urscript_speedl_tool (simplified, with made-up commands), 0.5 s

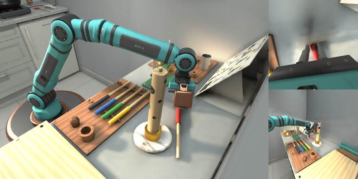R 197 571 622, -3 99 -13, 98 0 -20, 28. Camera 580, -1 61 79, 100 2 0

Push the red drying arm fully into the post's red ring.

speedl(in_tool([0.002, 0.002, 0.007, -0.01, 0.02, 0.00]), a=5)
rq_move(255)
